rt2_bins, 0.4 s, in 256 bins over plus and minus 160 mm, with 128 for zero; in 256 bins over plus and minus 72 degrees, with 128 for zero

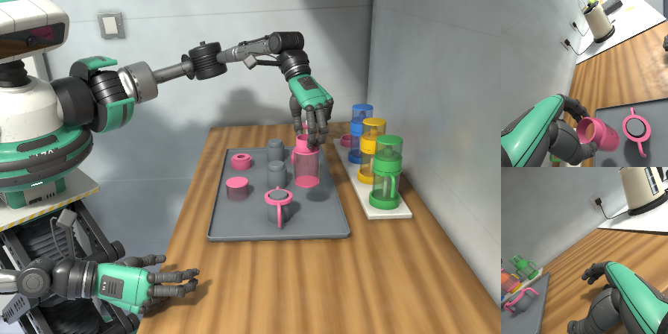R 547 27 47, -2 94 -34, 100 3 0, 74, tips 15 2 124, 24 91 125, 6 91 125, -10 40 66, -22 39 60. L 573 399 187, 1 0 -100, -93 38 -1, 38, tips 15 -21 124, 24 -74 125, 6 -73 125, -10 -40 59, -21 -40 54. Base. Camera 1083 -321 516, -63 66 -41, 74 67 -5

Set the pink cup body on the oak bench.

0 128 128 128 128 128 128 58 128 128 128 128 128 128 128 128 128 128 128 128 128 128 128 119 54 131 128 128 128 194 128 128 128 128 128 128 128 127 128 127 127 126 128 127 127 128 128 128
